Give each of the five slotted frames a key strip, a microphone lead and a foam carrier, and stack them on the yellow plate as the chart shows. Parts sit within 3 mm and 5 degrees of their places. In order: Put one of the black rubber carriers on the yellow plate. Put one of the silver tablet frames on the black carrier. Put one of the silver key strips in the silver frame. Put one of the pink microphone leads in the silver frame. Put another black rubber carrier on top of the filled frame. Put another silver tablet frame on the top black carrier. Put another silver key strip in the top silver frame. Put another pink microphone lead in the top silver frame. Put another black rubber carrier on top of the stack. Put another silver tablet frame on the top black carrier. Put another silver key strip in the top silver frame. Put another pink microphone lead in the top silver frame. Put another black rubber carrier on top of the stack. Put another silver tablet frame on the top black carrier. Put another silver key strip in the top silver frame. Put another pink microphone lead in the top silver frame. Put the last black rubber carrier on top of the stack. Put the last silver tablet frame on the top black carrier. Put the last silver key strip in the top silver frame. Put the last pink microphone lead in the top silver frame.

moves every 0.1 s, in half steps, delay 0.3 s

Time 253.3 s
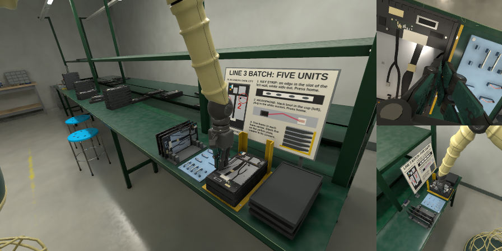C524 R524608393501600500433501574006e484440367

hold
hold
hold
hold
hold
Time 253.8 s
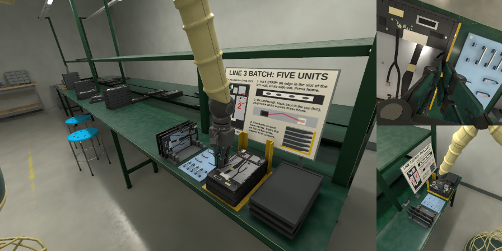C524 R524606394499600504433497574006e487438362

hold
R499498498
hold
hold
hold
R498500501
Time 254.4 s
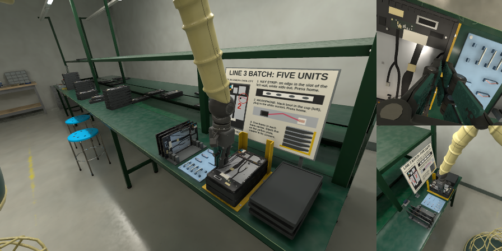C524 R524606393499600504433497574006e487438362

R498502501502500499500
hold
R500504500
R499504498
R499502496
R499502496497500499500
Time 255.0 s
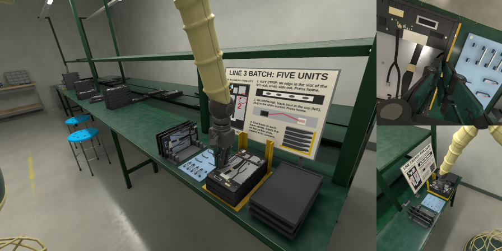C524 R524607393499600505433496574006e488438361

R499506498
R500508500495502498500
R500506500495500498500
R498504501495500498500
R501504502
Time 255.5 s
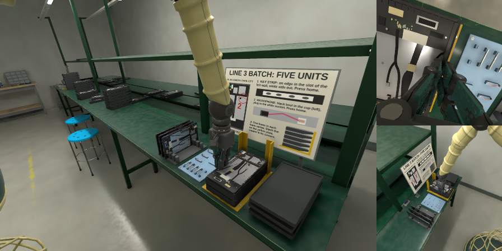C524 R524608393500600503433497574006e487439363

R500498500
R500498500502500499500
hold
hold
hold
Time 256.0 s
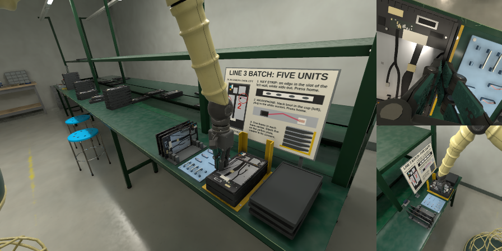C524 R524609393501600499433501574006e484441367

hold
R501498502
R502498506
R506498511
hold
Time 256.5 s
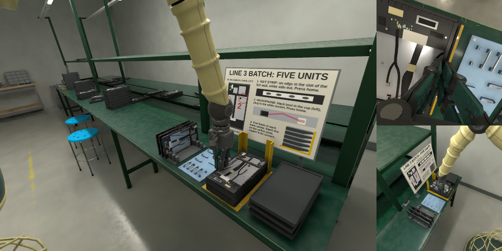C524 R524609393501600500433501574006e484441367

hold
hold
hold
R499498498
hold
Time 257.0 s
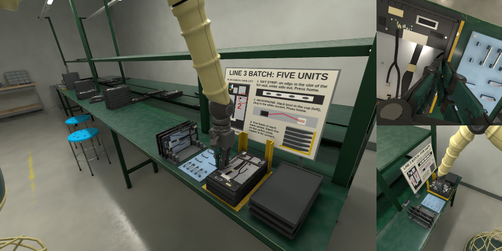C524 R525609394501600500433500574006e484441367

R499498498
R499498498500500500514
R499498498500500500504
hold
R498492501
R498486501
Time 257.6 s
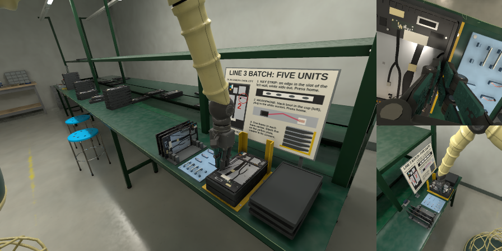C524 R525609394500600500433500574009e484441367

R500488500
hold
R500500500
hold
R496500501
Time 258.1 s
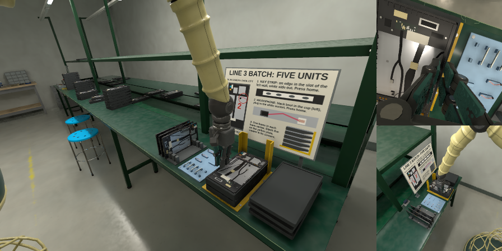C524 R525606394501600500433500574010e484439366

R479498512
R459498523
R439502536
R426510543
R428528542
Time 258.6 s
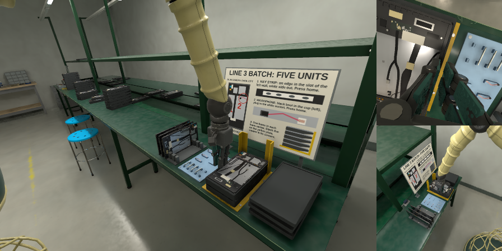C524 R522607395500600500433500574010e483439367

R441544536
R463546522
R481538511
R492522503
hold
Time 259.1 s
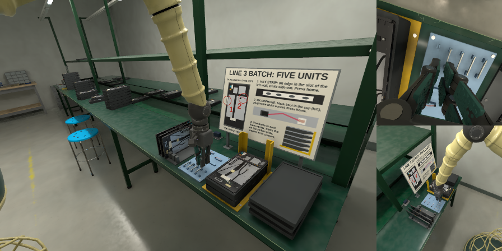C524 R505613406501600500433501574010e472442377

hold
hold
hold
R500504500498502501500
R500510500
R500510500
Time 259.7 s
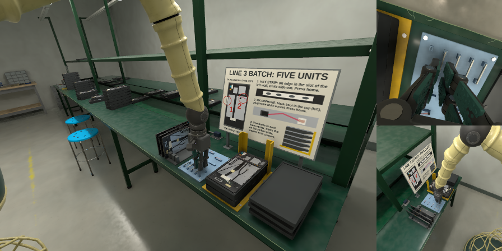C524 R504618406501600500433500574010e472447380

R501506502
R500502500
hold
hold
hold
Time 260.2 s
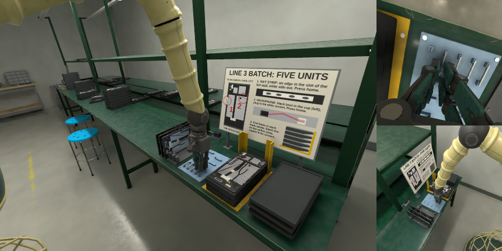C524 R504620407500600499434501575010e472449381

R500500500500500500490
hold
hold
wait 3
R508480499
R521462499
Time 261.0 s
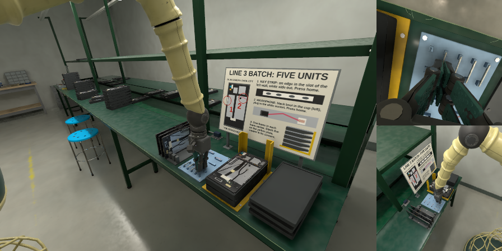C524 R504620406500600499434501575001e473449381

R546452499
R568454499
R583454500
R587460499
R585476500
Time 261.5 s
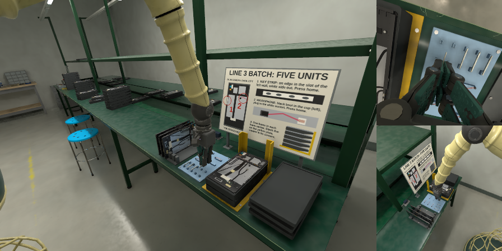C524 R511612406500600499434501575001e473444378

R582492499502500499500
R563508499
R540514499
R517510500
hold
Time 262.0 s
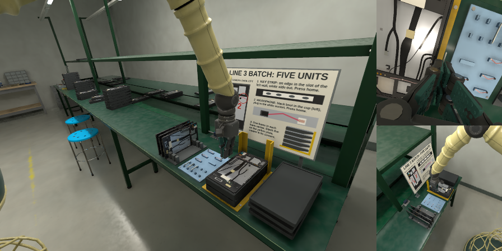C524 R533605406500600500434500575001e482444370

hold
hold
hold
hold
R498502501
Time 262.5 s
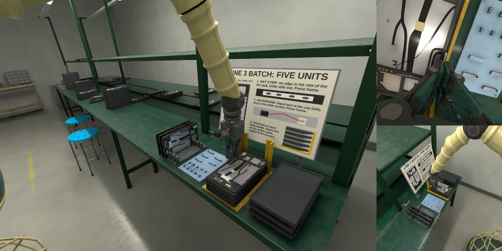C524 R537607406500600500434500575001e485447369

R497506499
R497510499
R498510501
R498510501
R500500500
hold
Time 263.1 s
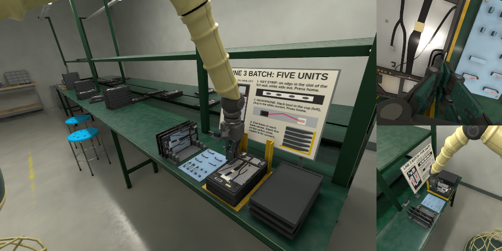C524 R536608406500600500434500575001e486448369

R500500500
hold
hold
hold
hold
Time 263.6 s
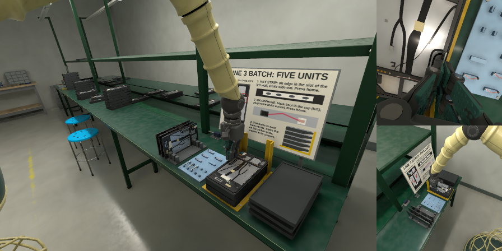C524 R537608406500600500434500575001e486448369

R498498501
R498498501500498500514
hold
R500498500
R500494500500500500488
R500492500500500500480
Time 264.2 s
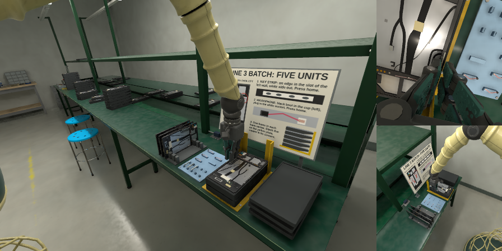C524 R536608406500600500433500574007e486448369

hold
hold
hold
R500502500
R500506500
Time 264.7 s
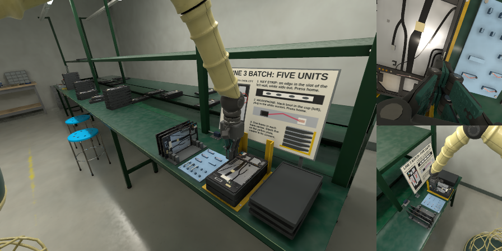C524 R536607406500600500433500574000e485447369

R500508500
R500510500
hold
hold
R498504501
hold
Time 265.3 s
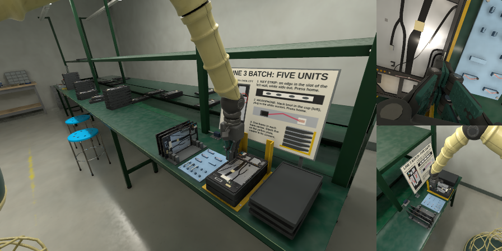C524 R536609406500600500433500574000e486448369

hold
R495494504500494500514
R493486509500488500509
R486486515502476499500
R480492522502466499500
R476496528501456497500
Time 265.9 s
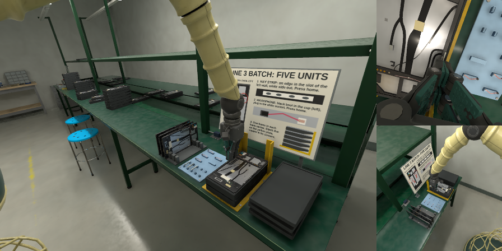C524 R536609406501600500433500574000e486448370

R473498533503450497500
R470498536505446496500
R470496534505444496500
R471500531503444497500
R475506530503444497500
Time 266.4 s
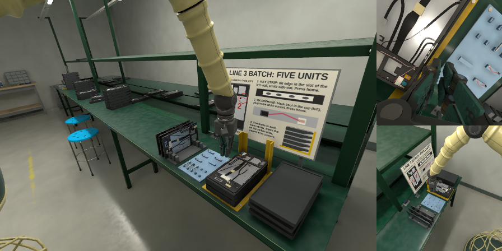C524 R531606412502600502411501546008e485446369

R478512527503444497500
R481516524505446496500
R480518522505446496500
R480518522503446497500
R482516521503446497500
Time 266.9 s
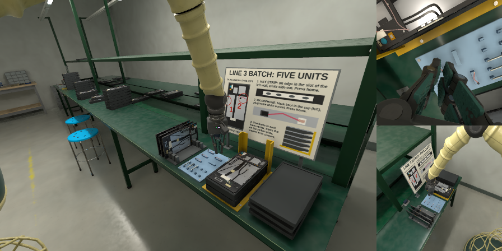C524 R524608421503600506400503495008e487446367

R483516519503448497500
R486520514503456497500
R489522510504464499500
R494520506504474499500
R499518503502482499500
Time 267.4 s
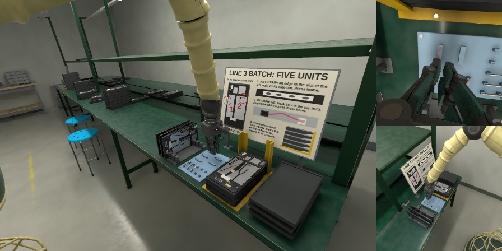C524 R519612426502599510415507448008e492452365

R498510501
hold
hold
hold
hold
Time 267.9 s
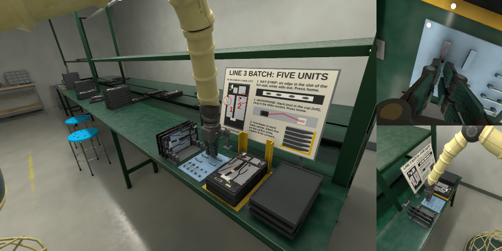C524 R518617428501599512429509431008e496457364

hold
R500502500
R500504500
R500508500500498500500
R500510500
R500510500
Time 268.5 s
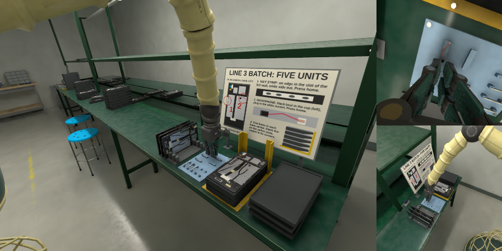C524 R518618428501599512428509431008e496457364

R498510501
R497510499
R498498501
hold
R500500500
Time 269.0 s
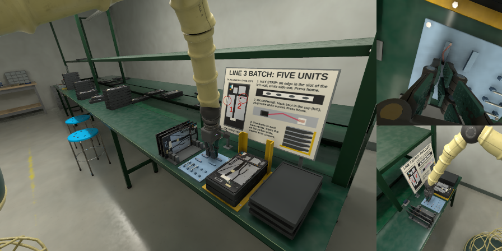C524 R518619428501599512429509430008e496459364

hold
hold
hold
R500502500
R497502499500500500503
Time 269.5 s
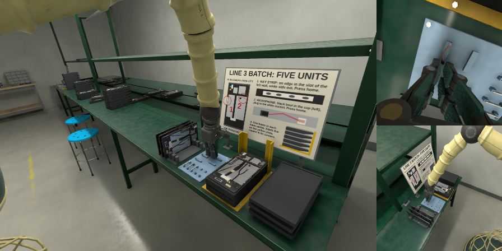C524 R518619428501599512429509430008e496458364

R497502499500500500503
R500502500500500500503
R501502502500500500496
R500502500
hold
hold
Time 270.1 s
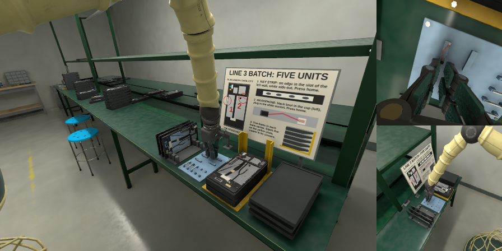C524 R518619428501599512429509430011e496458364

hold
R500502500500500500497
R499498498
R502480495
R511458488497500503500
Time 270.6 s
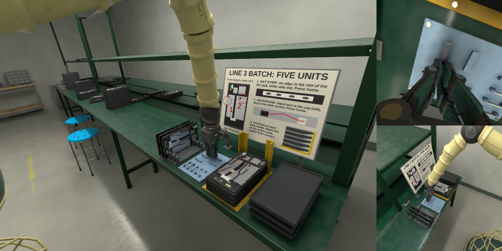C524 R518619428501599512429509430004e496458364

R526438472494500506500
R539434454491502510500
R553450441493502509500
R563472431496500506500
R569492425
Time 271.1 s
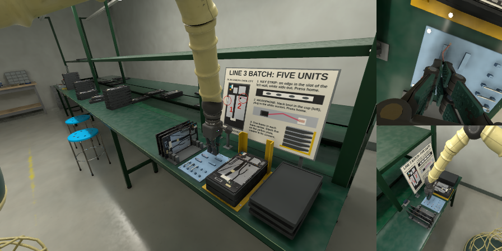C524 R520612425499600510429506430003e498453359

R569500425
R566504428
R561504434
R546508450
R527510469
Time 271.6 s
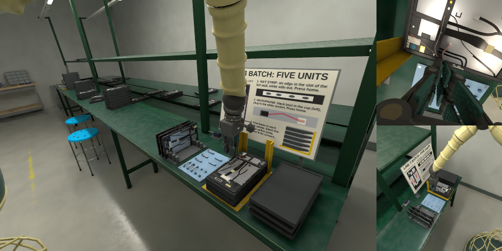C524 R537605407495600506428501430003e509450340

R512508485
hold
hold
hold
hold
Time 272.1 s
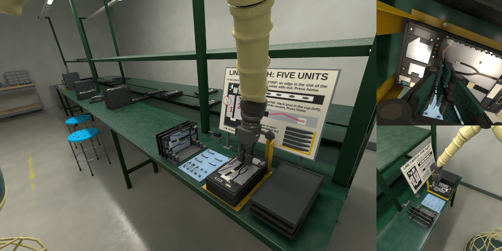C524 R547607395494600506428500430003e515452330

hold
hold
R499498503
hold
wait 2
R500500500
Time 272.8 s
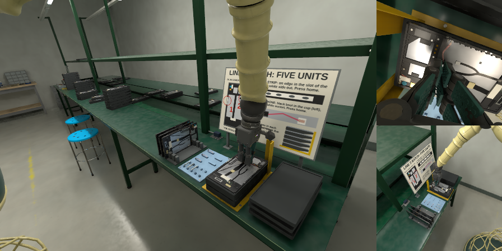C524 R548607395495600506428500430003e515452330

hold
R503504501
R501508502
R500510500
R498510501
R497498499
R497498499
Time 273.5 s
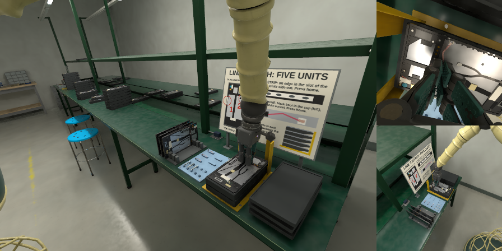C524 R548608395495600506428500430003e515453331

hold
hold
hold
hold
hold
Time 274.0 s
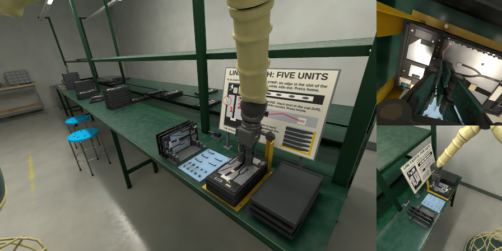C524 R548608395495600506428500430003e515453331

R498498501498500501503
hold
R500498500
R500494500
R499490498
R503490490505502502500
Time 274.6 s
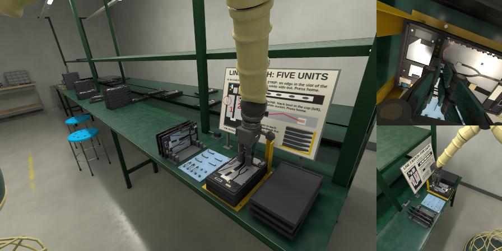C524 R548608395494600505428500430008e515453331

R507494483508506506500
R512498479509506507500
R512502481506504506500
R507504489504504505500
hold
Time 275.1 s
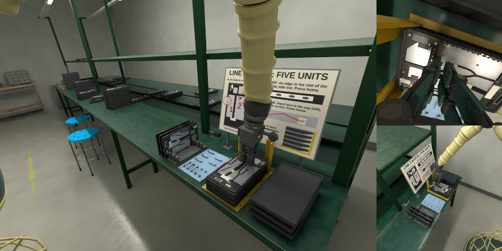C524 R549606393492599509427500432008e517453326

R498498501500500500500
hold
hold
hold
hold
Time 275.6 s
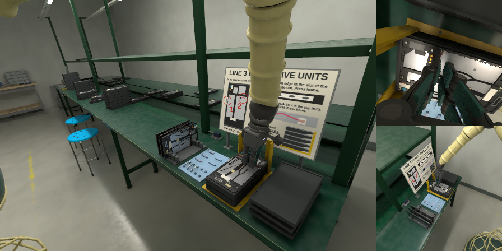C524 R550607391489599512425500433008e520455320

hold
R497502499
R497506499
R500510500
R500510500
R498510501
R498512501
R500500500
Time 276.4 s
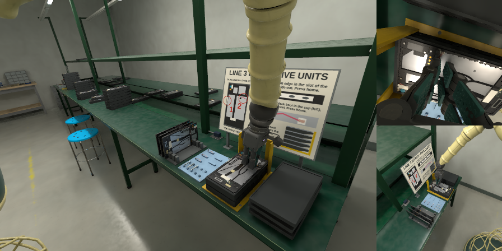C524 R550608390489599512425500433008e520456320

R498498501
hold
hold
hold
hold
